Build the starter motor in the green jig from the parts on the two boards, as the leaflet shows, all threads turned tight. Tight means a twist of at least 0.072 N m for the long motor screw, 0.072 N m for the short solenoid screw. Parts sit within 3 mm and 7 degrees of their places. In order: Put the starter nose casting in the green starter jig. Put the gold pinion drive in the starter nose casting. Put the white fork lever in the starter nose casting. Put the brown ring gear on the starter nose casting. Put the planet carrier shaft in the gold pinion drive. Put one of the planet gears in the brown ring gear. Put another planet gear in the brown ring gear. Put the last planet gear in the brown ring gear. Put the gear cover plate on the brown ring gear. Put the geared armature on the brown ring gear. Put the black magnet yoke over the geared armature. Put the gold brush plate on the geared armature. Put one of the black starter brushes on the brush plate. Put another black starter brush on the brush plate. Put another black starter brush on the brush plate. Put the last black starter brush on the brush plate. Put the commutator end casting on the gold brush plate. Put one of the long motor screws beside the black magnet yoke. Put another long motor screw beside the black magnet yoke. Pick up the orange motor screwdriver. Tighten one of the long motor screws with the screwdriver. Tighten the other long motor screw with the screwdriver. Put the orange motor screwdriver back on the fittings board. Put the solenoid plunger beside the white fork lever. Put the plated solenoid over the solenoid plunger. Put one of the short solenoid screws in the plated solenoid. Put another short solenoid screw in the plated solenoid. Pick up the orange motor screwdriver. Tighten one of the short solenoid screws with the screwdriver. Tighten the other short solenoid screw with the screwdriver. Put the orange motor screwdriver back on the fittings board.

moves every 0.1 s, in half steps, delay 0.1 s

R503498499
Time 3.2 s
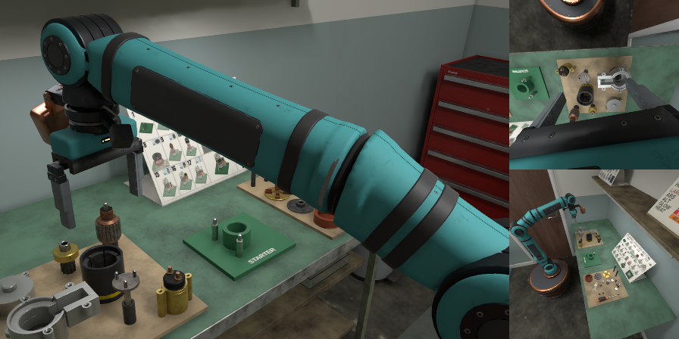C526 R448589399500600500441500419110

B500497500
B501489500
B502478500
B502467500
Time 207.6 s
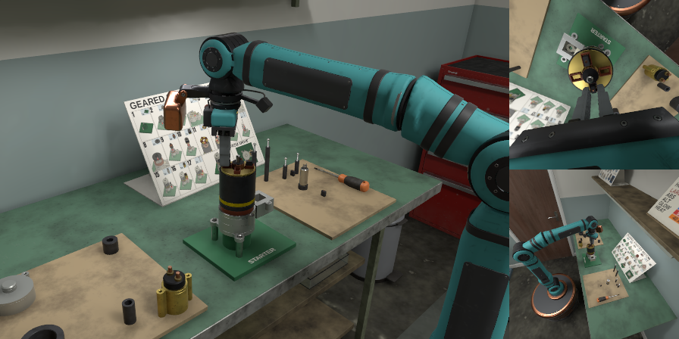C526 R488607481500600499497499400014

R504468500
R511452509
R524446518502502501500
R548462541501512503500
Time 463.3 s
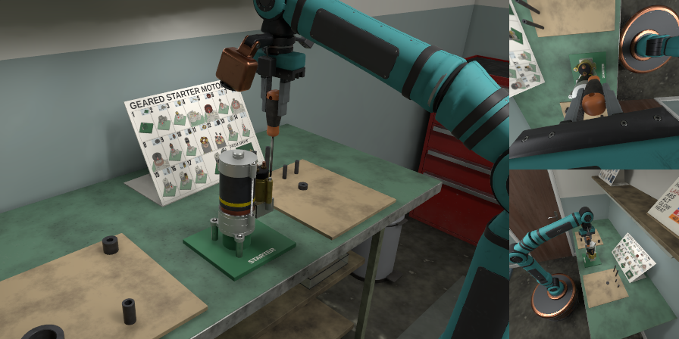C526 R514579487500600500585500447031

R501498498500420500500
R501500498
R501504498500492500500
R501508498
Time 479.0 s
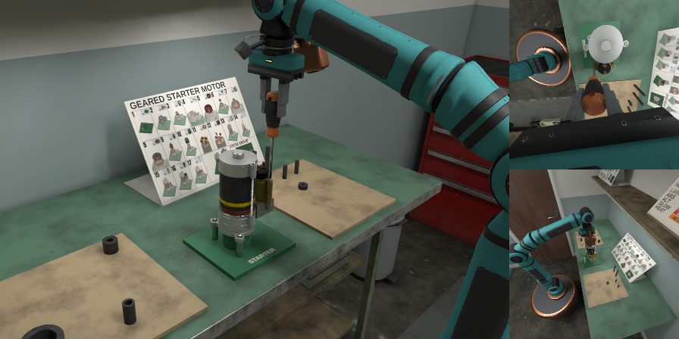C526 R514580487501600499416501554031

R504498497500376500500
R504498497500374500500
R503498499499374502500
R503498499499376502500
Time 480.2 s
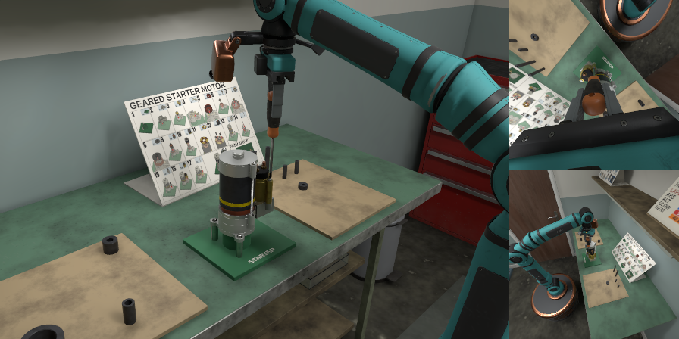C526 R514580487500600500530500405031

R501498498500376500500
R500498500500376500500
R500498500498382499500
R500498500498420499500
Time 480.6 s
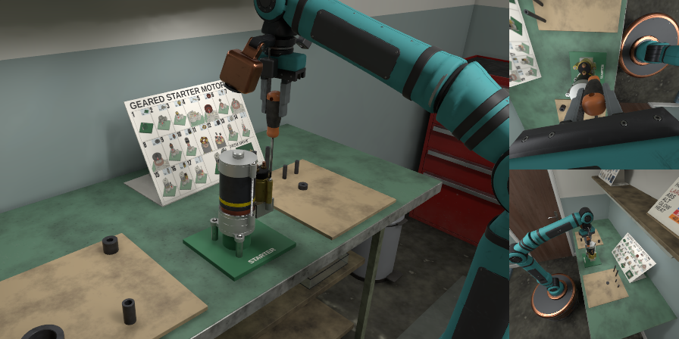C526 R514580487500600500590500456031

R501500498
R501504498500492500500
R502508497
hold
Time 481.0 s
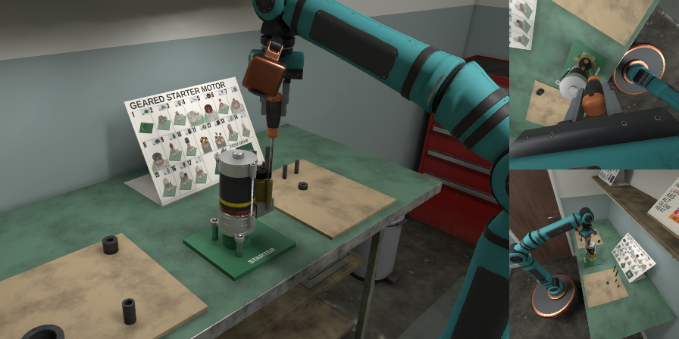C526 R514580487500600500600500490031

hold
R503500499500500500500
hold
hold
R501500498500546500500
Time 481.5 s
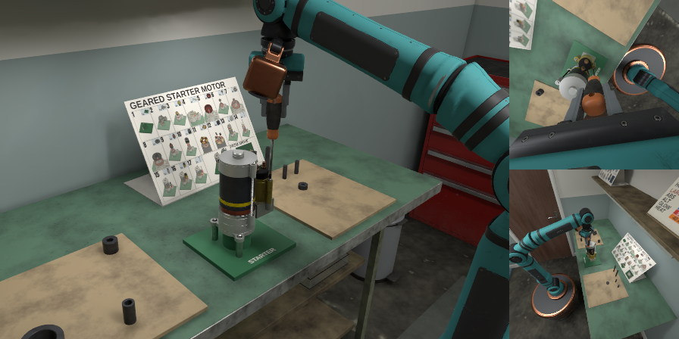C526 R514581487500600500600500490031

R503500499500592500500
R504500497500620500500
R504500497500626500500
R504500497501626498500
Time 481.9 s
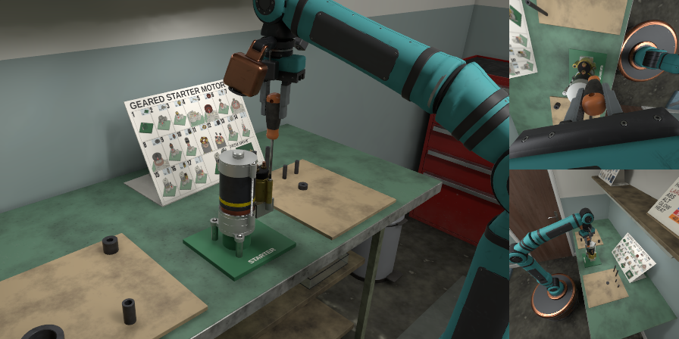C526 R514581487500600500585500447031

R502500497501626498500
R502500497501626498500
R503500495501628498500
R502500497500628500500
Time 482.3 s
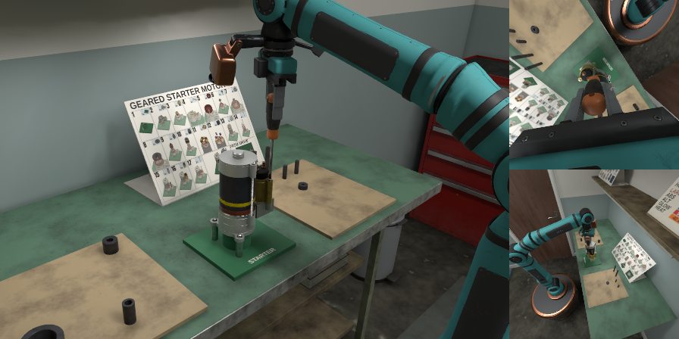C526 R514581487500600500520500402031

R502500497500628500500
R502500497500626500500
R502500497501626498500
R500500496501626498500
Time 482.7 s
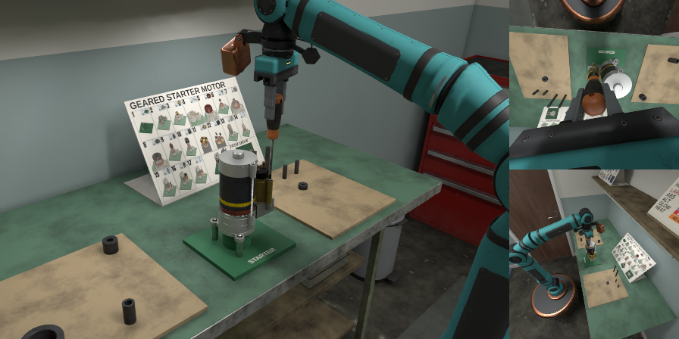C526 R514581487500600500442500419031

R499500497498628499500
R499500497498628499500
R499500497498628499500
R499500497498626499500
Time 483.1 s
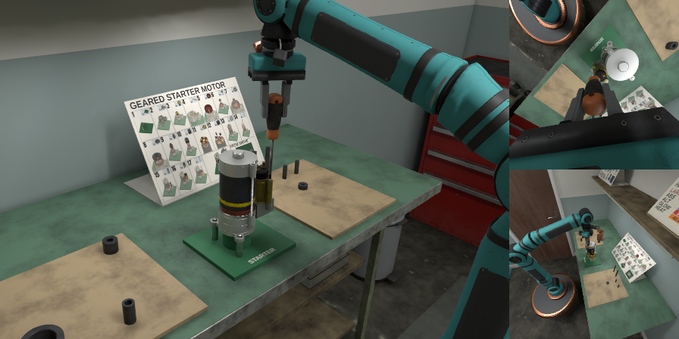C526 R514581487500600500401500488031

R499500497498626499500
R499500497498626499500
R499500497498626499500
R501500498500626500500
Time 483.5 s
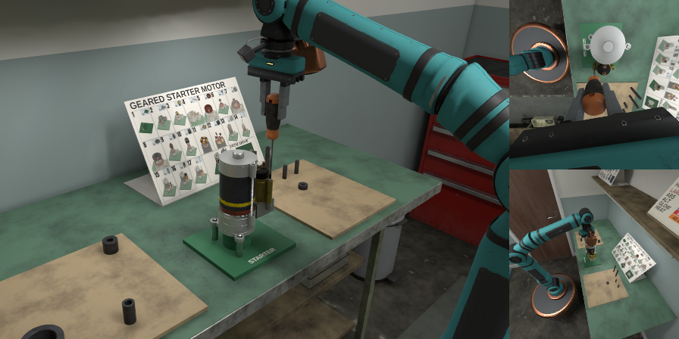C526 R514581487500600501423500564031

R500500500500626500500
R500500500498628499500
R500500500497620501500
R503494499499578502500
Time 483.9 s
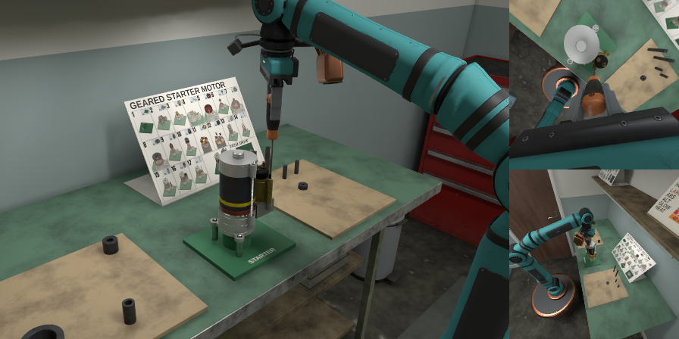C526 R514581487501600501494499600031

R501490498499524502500
R501488498500460500500
R501492498500412500500
R502496497500384500500
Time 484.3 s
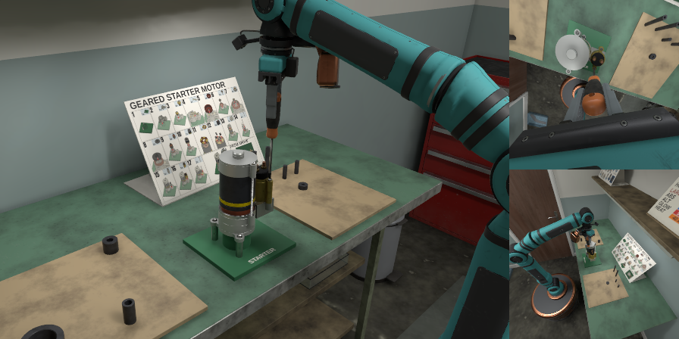C526 R514580487500600500518500598031

R503498495500376500500
R502498497500376500500
R504498497500376500500
R504496497500374500500
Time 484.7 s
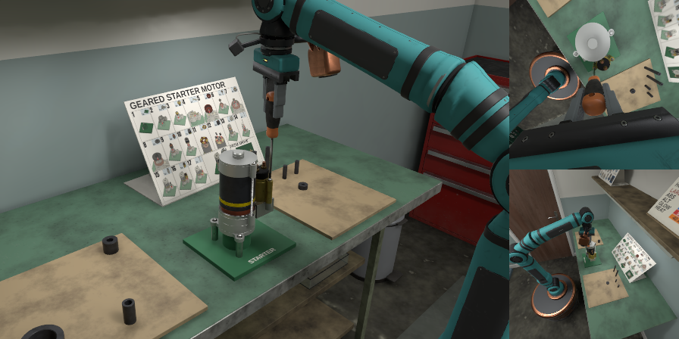C526 R514580487501600500444501583031

R504496497500374500500
R504496497499376502500
R504498497499376502500
R504498497499376502500
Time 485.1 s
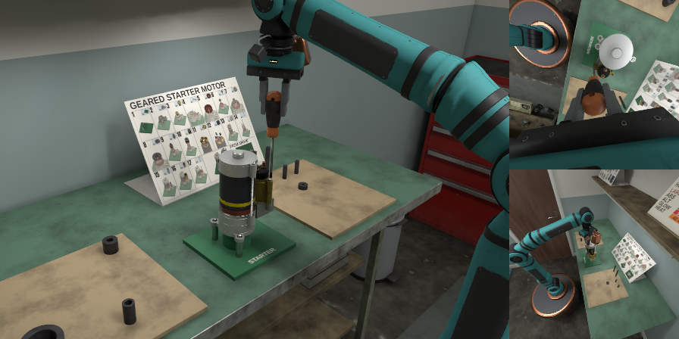C526 R514580487501600500401501516031

R503498499501376503500
R503498499499376502500
R503498499500374500500
R503498499500374500500
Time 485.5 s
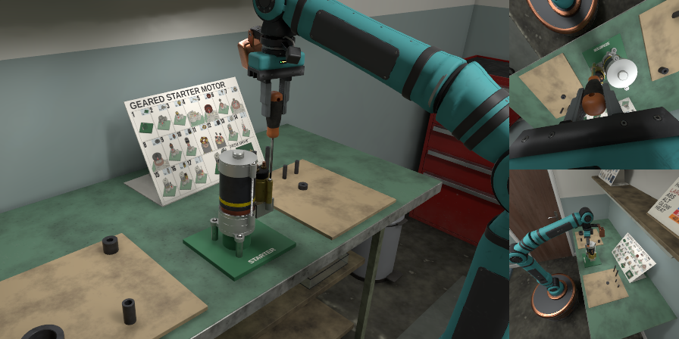C526 R514580487500600500420500439031

R503496499499376502500
R503496499499376502500
R502498501499376502500
R502498501500376500500
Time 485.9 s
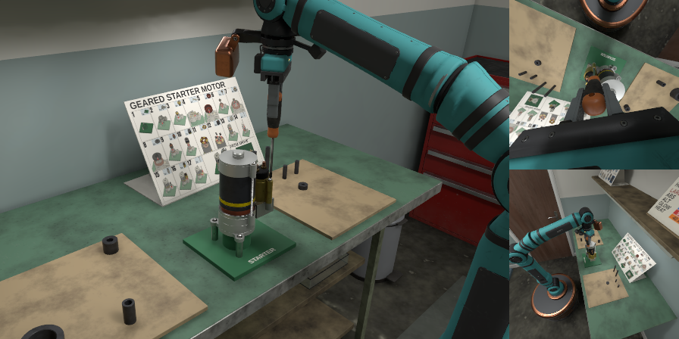C526 R514580487500600500490500401031

R502498501500376500500
R500496500498376499500
R501498498498374499500
R500498500498374499500
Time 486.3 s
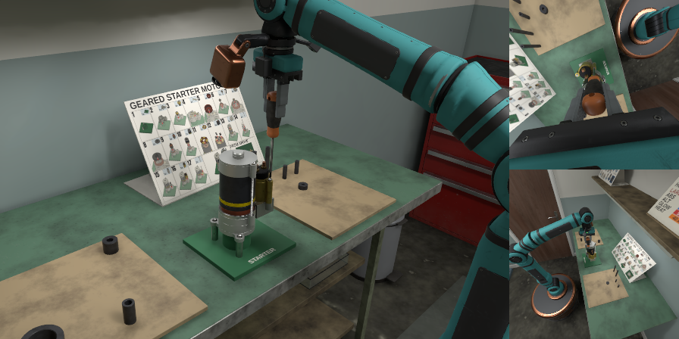C526 R514580487500600500565500424031

R501498498500382500500
R501498498500422500500
R501500498500464500500
R503504499
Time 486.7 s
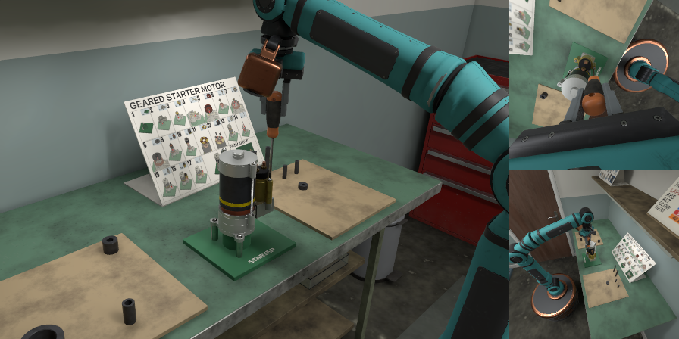C526 R514580487500600500599500487031

R503508499
hold
R501502498
hold
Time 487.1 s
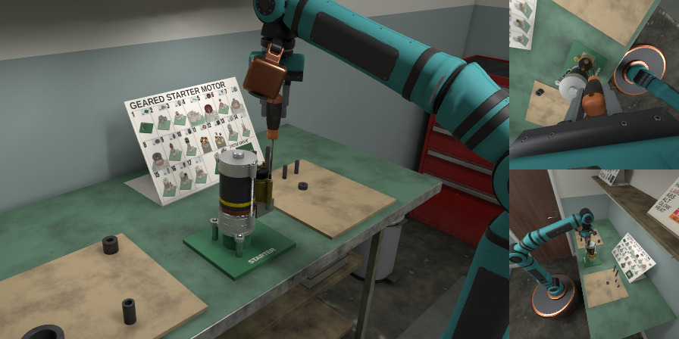C526 R514581487500600500600500490031

hold
R503500499500546500500
R504500497500592500500
R504500497500622500500
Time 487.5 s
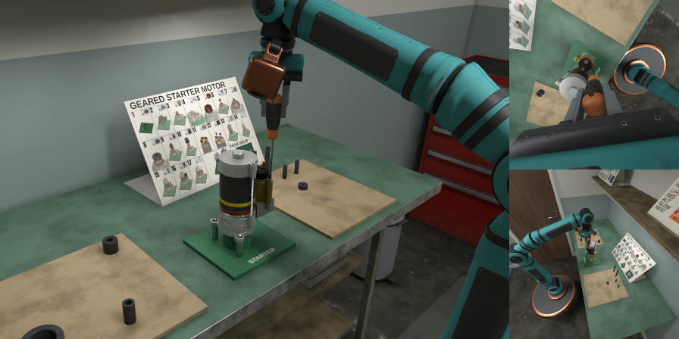C526 R514581487500600500599500483031

R504500497501626498500
R504500497501626498500
R504500497501628498500
R504500497501628498500
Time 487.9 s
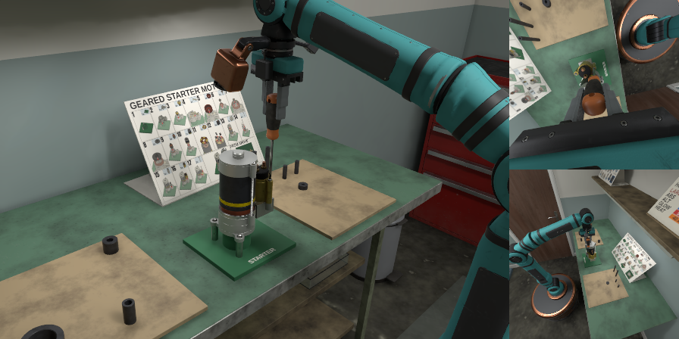C526 R514581487500600500557500418031

R503500495501628498500
R503500495501628498500
R503500495501628498500
R502500497500628500500
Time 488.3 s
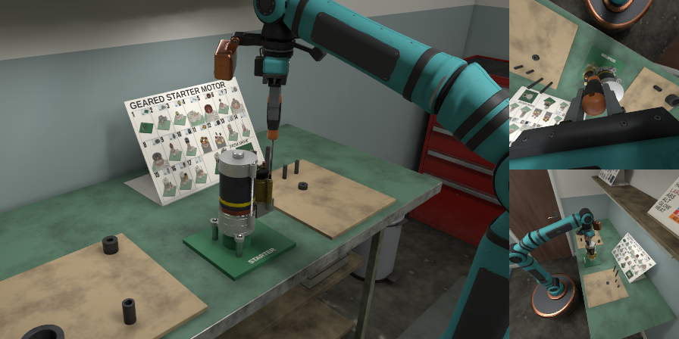C526 R514581487500600500478500402031

R502500497498628499500
R499500497499628497500
R499500497499626497500
R499500497499626497500
